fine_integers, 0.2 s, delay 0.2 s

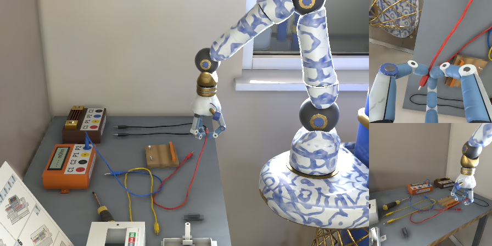R 357 -150 98, 1 -1 -100, 90 -43 1, 4, tips 0 -13 132, 6 4 130, -6 8 130. Base. Camera 757 1198 833, -22 -87 -44, -97 24 1
35683,-14956,9817,26480,16717,6,386,0,-1318,13227,565,398,12959,-614,750,13019,0,0,0

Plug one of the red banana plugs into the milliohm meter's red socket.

41818,-7016,14922,27224,15363,526,0,0,100,12322,-635,-402,11859,705,-449,11813,-4,1,-2
